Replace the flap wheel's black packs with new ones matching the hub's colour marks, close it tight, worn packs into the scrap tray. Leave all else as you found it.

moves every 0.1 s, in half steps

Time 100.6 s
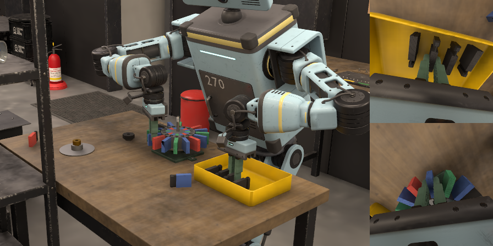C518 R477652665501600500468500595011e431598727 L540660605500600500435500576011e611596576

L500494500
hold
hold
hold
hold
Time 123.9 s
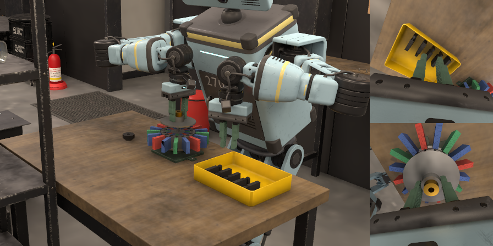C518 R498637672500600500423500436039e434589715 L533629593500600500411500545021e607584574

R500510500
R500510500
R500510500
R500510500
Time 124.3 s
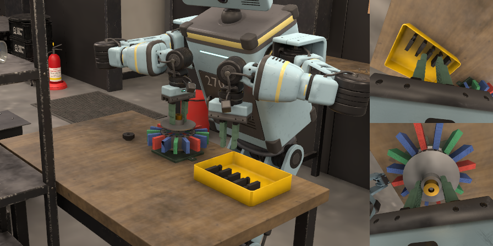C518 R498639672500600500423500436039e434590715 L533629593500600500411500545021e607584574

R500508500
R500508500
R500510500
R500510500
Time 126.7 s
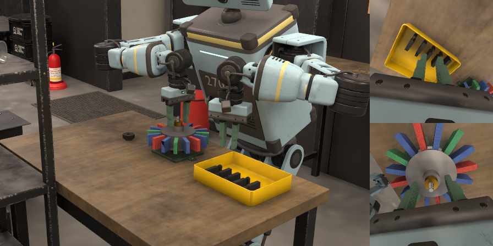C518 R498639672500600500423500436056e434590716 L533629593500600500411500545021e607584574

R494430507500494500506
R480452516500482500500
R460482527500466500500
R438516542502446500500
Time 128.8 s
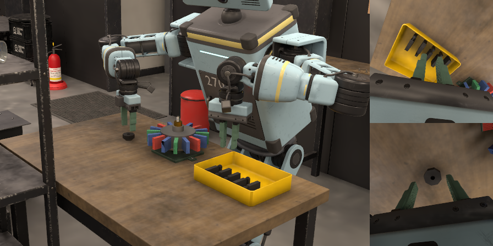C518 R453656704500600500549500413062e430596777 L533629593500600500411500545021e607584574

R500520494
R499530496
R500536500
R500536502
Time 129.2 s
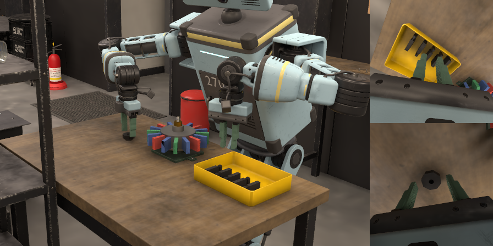C518 R453662703500600500549500413062e430599776 L533629593500600500411500545021e607584574

R500530500e500506500
R500516500
hold
R500500500500500500460
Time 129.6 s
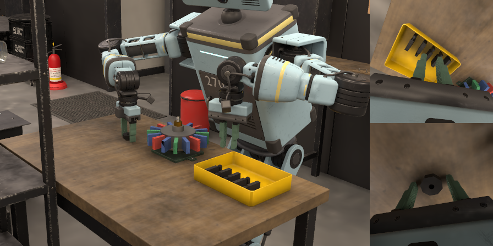C518 R453666703500600500549500413062e430600776 L533629593500600500411500545021e607584574

R500500500500500500460
R500500500500500500460
R502500500500500500460
hold
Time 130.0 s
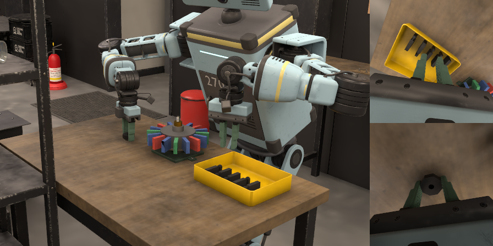C518 R453666703500600500549500413040e430600776 L533629593500600500411500545021e607584574

R500500500
hold
hold
R500474498500498500500
R505446495500492500500
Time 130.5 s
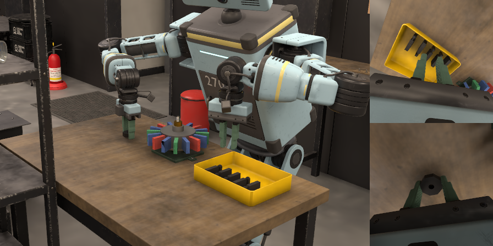C518 R453662703500600500550500414040e430599776 L533629593500600500411500545021e607584574

R524428485500474500500
R545422470500454500500
R565422454500430500500
R580428446500414498500e484468393
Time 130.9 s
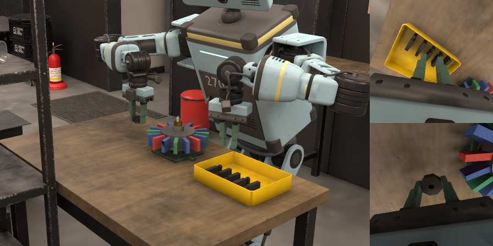C518 R464645695500600500581500442040e427594765 L533629593500600500411500545021e607584574

R587432439502404499500
R590438438500402500500 L500500500
R592442436500400500500
R590446438500400500500
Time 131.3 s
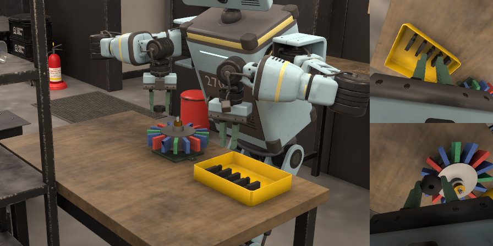C518 R484631681500600500599500514040e427587736 L533629593500600500411500545021e607584574

R582458442500408498500e535472385
R570476452500424498500e535482408
R547502468500448500500e525500440
R525522484498472500500
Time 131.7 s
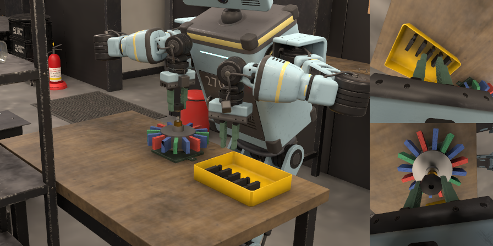C518 R497628672500600500580500560040e434583716 L533629593500600500411500545021e607585574

R510518494
R502508499500498500500
hold
hold
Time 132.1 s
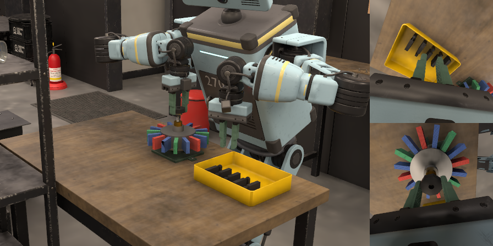C518 R498630671500600500579500562040e435585714 L533629593500600500411500545021e607584574

hold
R498502500
R498504500
R500506500
R500510500
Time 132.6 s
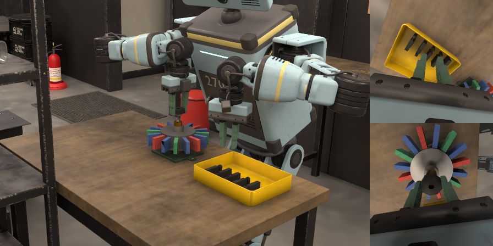C518 R498631671500600500579500562040e435586714 L533629593500600500411500545021e607584574

R500512500
R500510500
R500510500
R500512500
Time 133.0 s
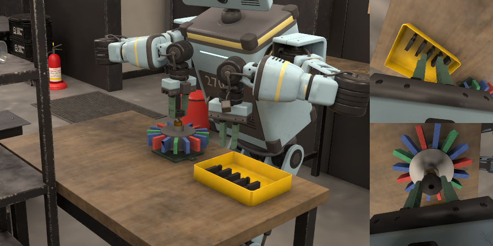C518 R498634671500600500579500562040e435587715 L533629593500600500411500545021e607584574

R500512500
R500510500
hold
hold
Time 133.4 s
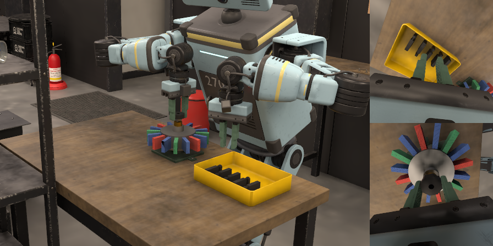C518 R498635672500600500579500562040e435588715 L533629593500600500411500545021e607584574

R500504500500536500500
R500504500500574500500
R500504500498598500500
R500504500498612500500
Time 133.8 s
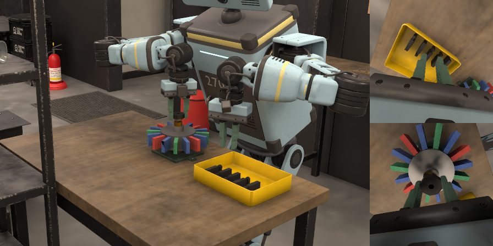C518 R498635672500600500598500520040e435589715 L533629593500600500411500545021e607584574

R500504500498616500500e500498502
R500504500498618500500
R500504500498618500500
R500504500498616501500
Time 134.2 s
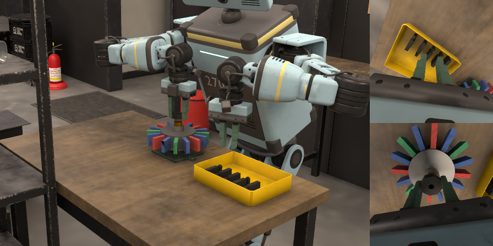C518 R498635672501600501578500437040e434588715 L533629593500600500411500545021e607584574

R500504500498616501500
R500504500498618501500
R500504500500618502500e500496500
R500504500500618502500
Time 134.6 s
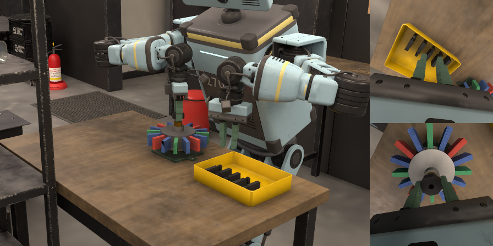C518 R498635672501600500501500400040e434589715 L533629593500600500411500545021e607584574

R500504500500618502500
R500504500500616502500
R500504500500616502500
R500504500500618502500
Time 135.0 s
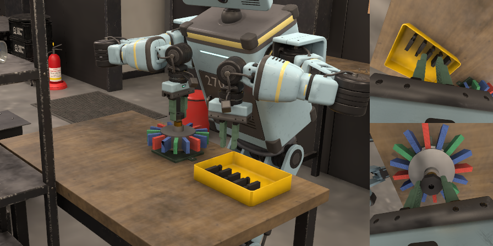C518 R498635672501600500424501435040e434589716 L533629593500600500411500545021e607584574

R500504498500618502500e501496496
R500504498500616502500
R500504500500616502500
R500504500501618502500
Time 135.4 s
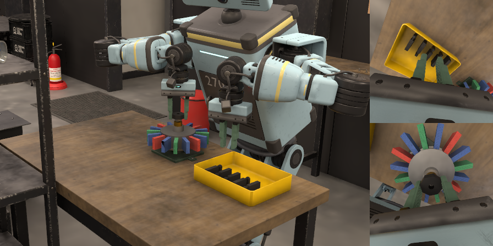C518 R498635672501600499401501517040e434589716 L533629593500600500411500545021e607584574

R500504500501618502500
R500504500502618500500
R500504500500618500500e500496500
R500504500500616500500
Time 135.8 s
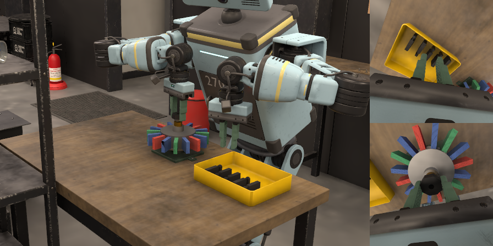C518 R498636672500600499451501587040e434588715 L533629593500600500411500545021e607584574

R500504500500606500500
R500504500500588500500
R500504500500552500500
hold
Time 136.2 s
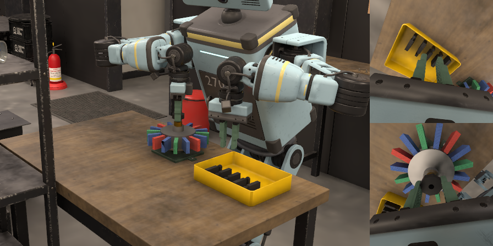C518 R498636672500600500510500599040e434588715 L533629593500600500411500545021e607584574

R500504500500504500500
hold
hold
R500500500
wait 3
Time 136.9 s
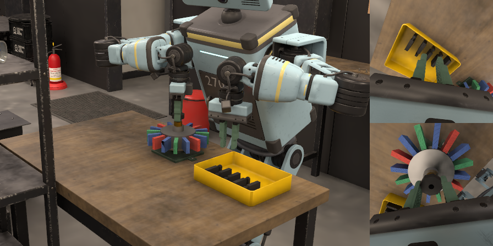C518 R498636672500600500512500599040e434588715 L533629593500600500411500545021e607584574

R500500500500500500512
hold
hold
hold
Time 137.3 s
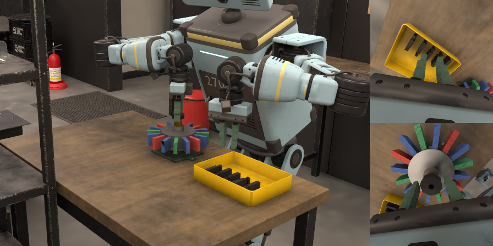C518 R498636672500600500512500599052e434588715 L533629593500600500411500545021e607584574

R500500500500498500500
R500500500500470500500
R500500500502434500500
R500500500502408500500
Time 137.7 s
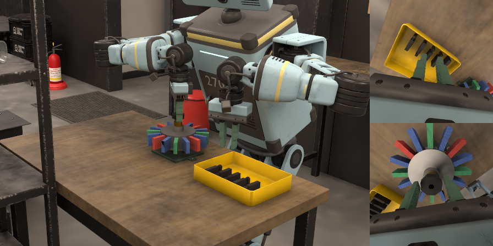C518 R498635672500600500479500598052e435589715 L533629593500600500411500545021e607584574

R500500500500392500500
R500500500500386500500
R500500500500386500500
R500500500502384500500e500496500
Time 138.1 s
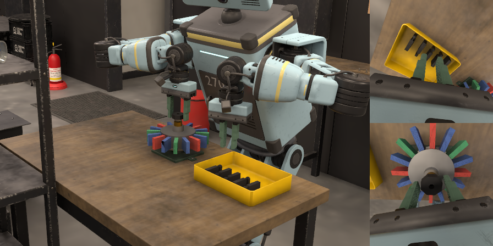C518 R498635672500600500412500547052e435589715 L533629593500600500411500545021e607584574

R500502500502384500500
R500500500500384500500
R500500500500384500500
R500500500500384500500
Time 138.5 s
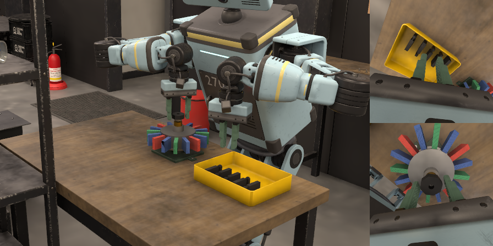C518 R498635672500600500407500462052e435589715 L533629593500600500411500545021e607584574

R500500500502384500500e500496498
R500500500502384500500
R500500500500384500500
R500500500500384500500
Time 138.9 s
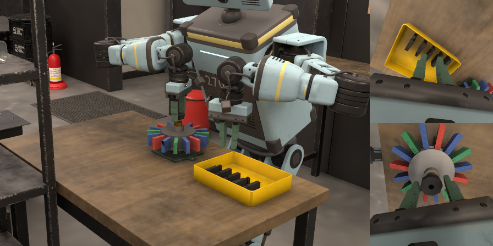C518 R498635672500600500470500405052e435589715 L533629593500600500411500545021e607584574

R500500500500384500500
R500500500500384500500e500496500
R500500500500384500500
R500500500502386500500
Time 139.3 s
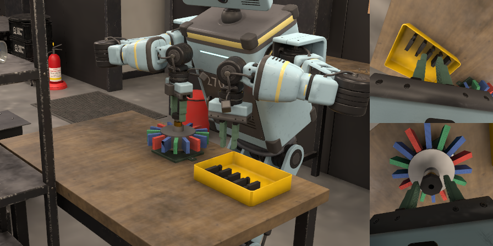C518 R498635672500600500555500416052e435589715 L533629593500600500411500545021e607584574

R500500500502386500500
R500500500500384500500
R500500500500384500500e498496501
R500500500500384500500
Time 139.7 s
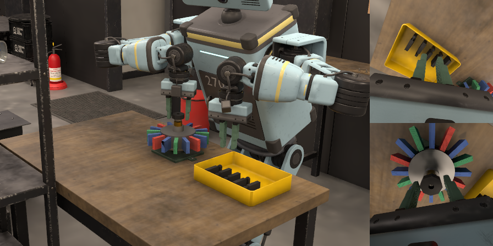C518 R498635672500600500599500488052e435589715 L533629593500600500411500545021e607584574

R500500500500384500500
R500500500500394500500
R500500500500410500460
R500500500500440500460
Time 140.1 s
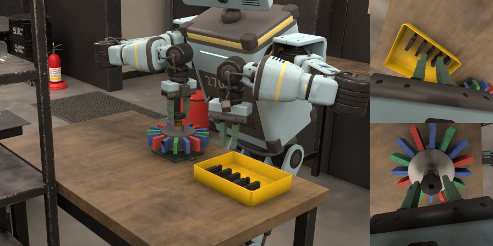C518 R498635671500600500581500558042e435589715 L533629593500600500411500545021e607584574

R500500500500478500460
R500500500500496500490
R500500500500502500490
R500500500500530500490
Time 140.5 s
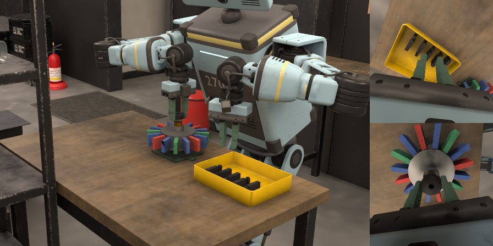C518 R498635671500600500580500559040e435590715 L533629593500600500411500545021e607584574

R500502500500566500500e500494500
R500502500500592500500
R500502500500608500500
R500502500500614500500
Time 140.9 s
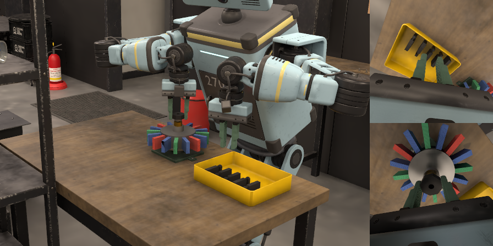C518 R498635671500600500600500491040e435589715 L533629593500600500411500545021e607584574

R500502500500616500500
R500502500498616500500
R500502500498618500500
R500502500498616500500e500496502
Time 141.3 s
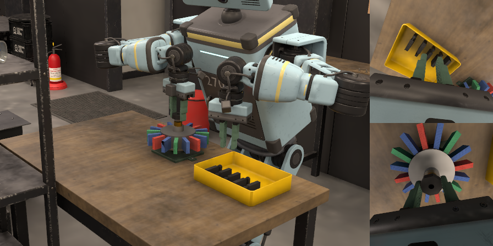C518 R498636672500600501557500418040e435590715 L533629593500600500411500545021e607584574

R500502500498616500500
R500502500498616500500
R500502500498616501500
R500502498498616501500
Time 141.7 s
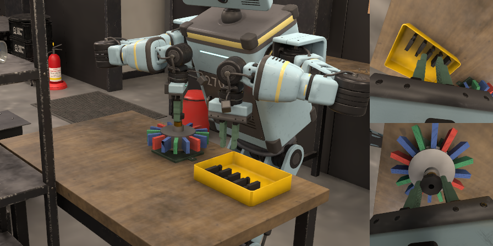C518 R498636672501600501473501404040e435589715 L533629593500600500411500545021e607584574

R500502498498616501500
R500502498500616502500e498494500
R500502498500616502500
R500502498500616502500
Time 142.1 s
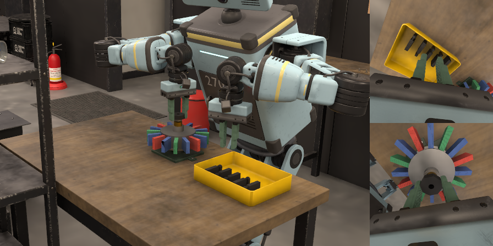C518 R498636672501600500409501459040e434589715 L533629593500600500411500545021e607584574

R500502498500616502500
R500502498500616502500
R500502498500616502500
R500502498500616502500
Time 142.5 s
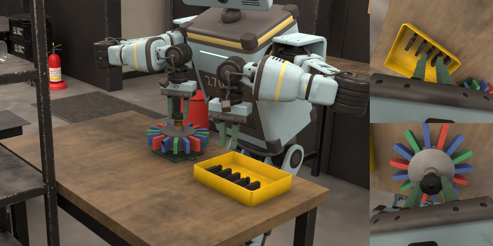C518 R498636672501600500411501545040e434590716 L533629593500600500411500545021e607584574

R500502498500616502500e501494496
R500502498501616502500
R500502500501616502500
R500500500500606502500
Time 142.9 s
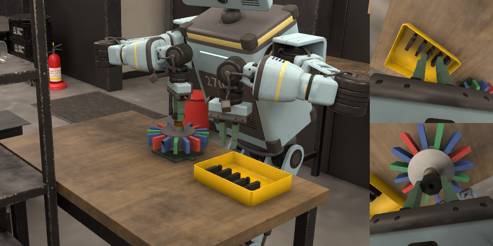C518 R498636672500600499477501597040e434589715 L533629593500600500411500545021e607585574

R500500500500592500500
R500500500500560500500
hold
R500500500502504500500
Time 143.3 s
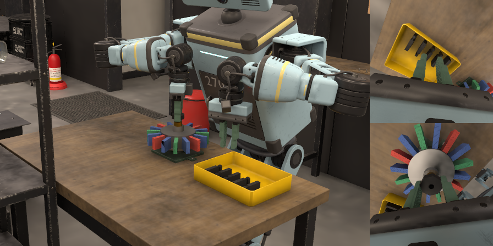C518 R498636672500600500512500599040e434589715 L533629593500600500411500545021e607585574

hold
R500500500500500500512
hold
hold
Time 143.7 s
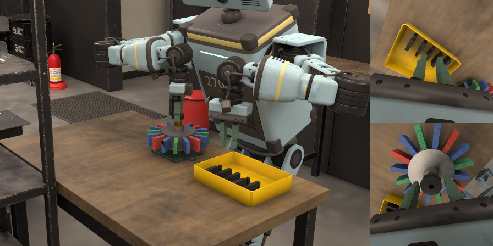C518 R498636672500600499512500599052e434589715 L533629593500600500411500545021e607585574

hold
R500500500502498500500
R500500500502470500500
R500500500500432500500
R500500500500406500500
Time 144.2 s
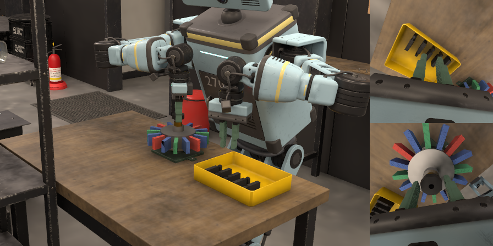C518 R498636672500600500487500599052e435590715 L533629593500600500411500545021e607585574

R500500500500392500500e500494502
R500500500500384500500
R498500500500384500500
R500502500502384500500
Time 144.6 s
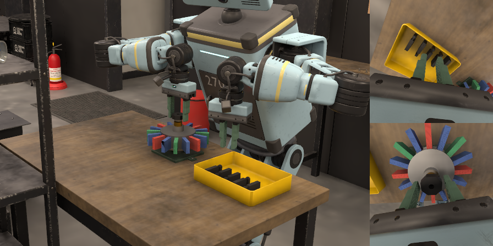C518 R498636672500600500417500556052e435589715 L533629593500600500411500545021e607584574

R500500500502384500500
R500500500500384500500
R500500500500386500500
R500500500500384500500e500494500
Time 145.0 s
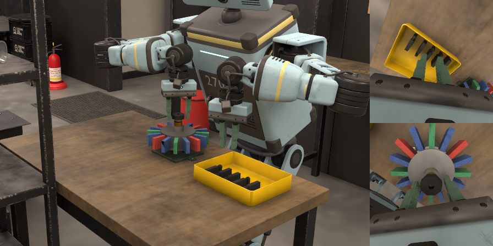C518 R498636672500600500404500472052e435590715 L533629593500600500411500545021e607584574

R500500500500384500500
R500500500502384500500
R500500500502384500500
R500500500500384500500
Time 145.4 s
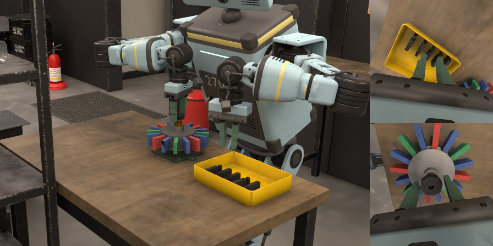C518 R498636672500600500461500408052e435589715 L533629593500600500411500545021e607584574

R500500500500384500500
R500500500500384500500e500494500
R500500500500384500500
R500500500500384500500
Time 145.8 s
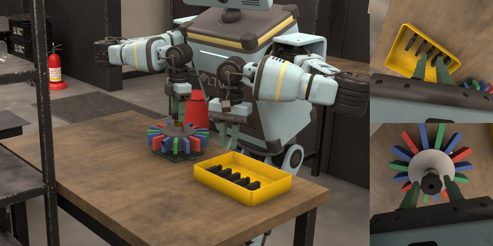C518 R498636672500600500546500411052e435589715 L533629593500600500411500545021e607584574

R500500500500386500500
R500500500502384500500
R500500500502384500500
R500500500500384500500
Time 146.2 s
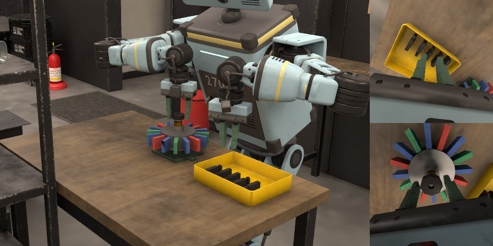C518 R498636672500600501598500479052e435590715 L533629593500600500411500545021e607584574

R500500500500386500500e498494501
R500500500500392500500
R500500500500406500460
R500500500500440500460
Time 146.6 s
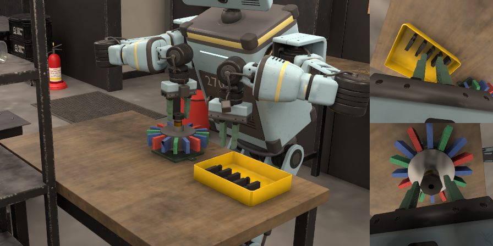C518 R498636672500600500583500555046e435589715 L533629593500600500411500545021e607584574

R500500500500476500460
R500500500500496500490
R500500500500504500490
R500500500500532500490
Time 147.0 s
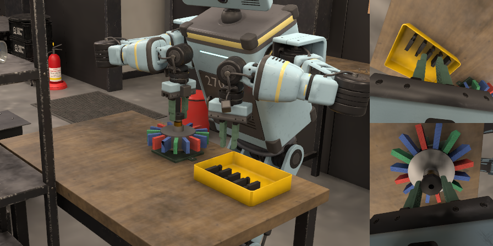C518 R498636672500600500578500563040e435589715 L533629593500600500411500545021e607584574

R500500500500566500500
R500500500500594500500
R500500500500608500500
R500500500500614500500e500496500
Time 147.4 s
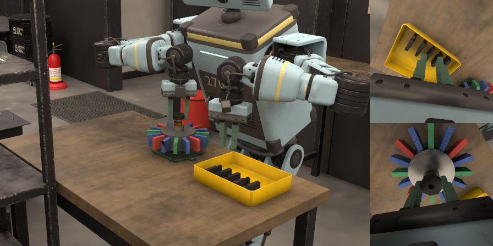C518 R498636672500600500600500504040e435590715 L533629593500600500411500545021e607584574

R500500500498616500500
R500500500498616500500
R500500500498618500500
R500500500498616500500
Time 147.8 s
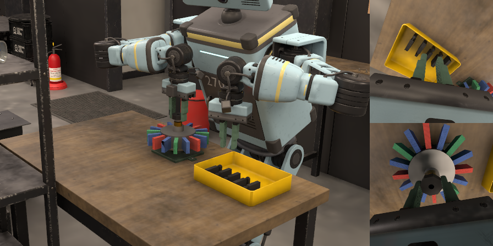C518 R498636672500600501566500425040e435590715 L533629593500600500411500545021e607584574

R500500500498616501500e500496500
R500500500498616501500
R500500500498616501500
R500500498498616501500
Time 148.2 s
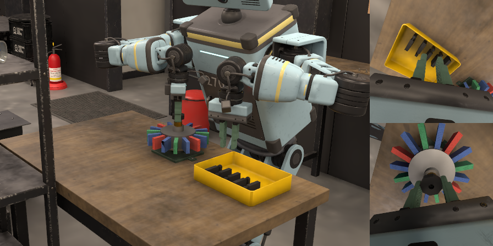C518 R498636672501600501485501401040e435590715 L533629593500600500411500545021e607584574

R500500498498616501500e500496500
R500500498498616501500
R500500500500616502500
R500500500500616502500
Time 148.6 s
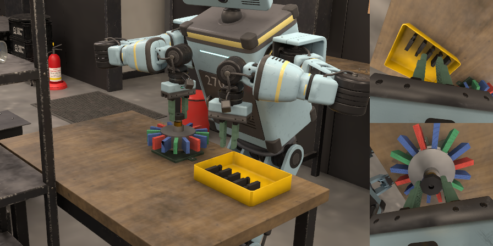C518 R498636672501600500414501449040e435590715 L533629593500600500411500545021e607584574

R500500498500616502500
R500500498500616502500e501494496
R500500498500618502500
R500500500500616502500
